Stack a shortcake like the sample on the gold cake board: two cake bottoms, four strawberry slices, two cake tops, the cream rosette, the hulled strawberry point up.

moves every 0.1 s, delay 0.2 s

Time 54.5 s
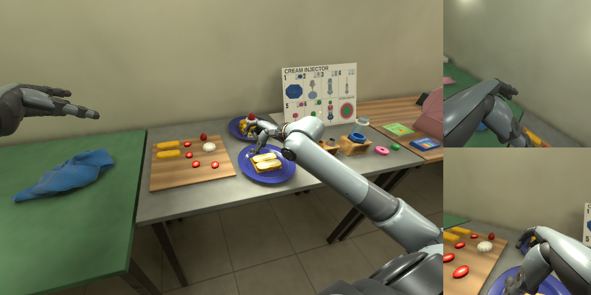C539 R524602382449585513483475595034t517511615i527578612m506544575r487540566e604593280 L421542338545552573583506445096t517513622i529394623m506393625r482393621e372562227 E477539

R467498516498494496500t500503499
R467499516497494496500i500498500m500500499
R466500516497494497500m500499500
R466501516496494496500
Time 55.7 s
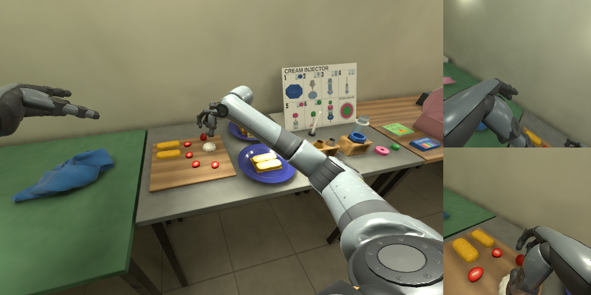C539 R479605403465592484454498589024t517519608i526574609m506544575r487540566e567583321 L421542338545552573583506445096t517513622i529394623m506393625r482393621e373562227 E477539

R477508511496497498500
R484506508498499498500
R493504504499500499500
hold
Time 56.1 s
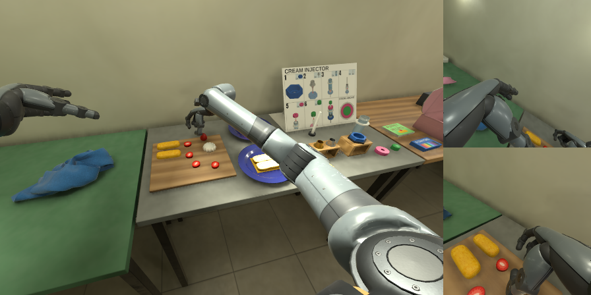C539 R468608408470592475449507586024t517519608i526574609m506544575r487540566e549578327 L421542338545552573583506445096t517513622i529394623m506393625r482393621e373562227 E477539

R501500500
hold
R499501499
R494507495
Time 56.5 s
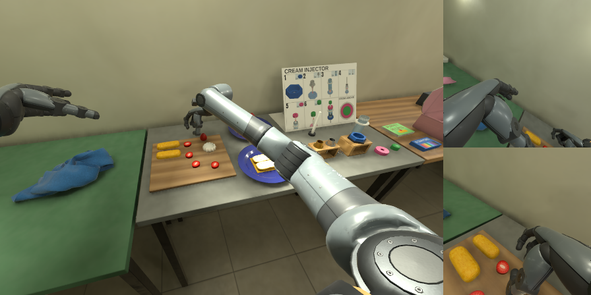C539 R467609409471592474449508586024t517519608i526574609m506544575r487540566e545576328 L421542338545552573583506445096t517513622i529394623m506393625r482393621e372562227 E477539

R488515490
R488523489
R491527492
R496524496
